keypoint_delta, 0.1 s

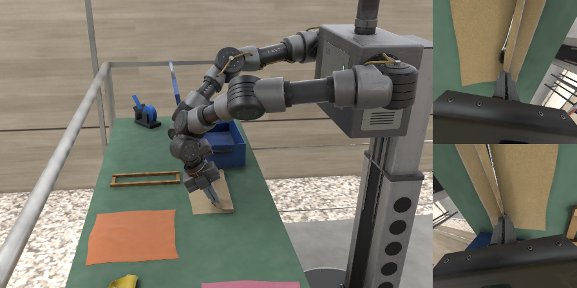R -30 750 1407, 44 88 18, -89 45 -6, 2. L -5 750 1217, 45 89 4, 89 -45 9, 2. Base. Camera 786, 0 41 91, 100 0 0

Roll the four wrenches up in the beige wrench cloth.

R500500500504498501496502501 L500500500504498500496502499 B500500500
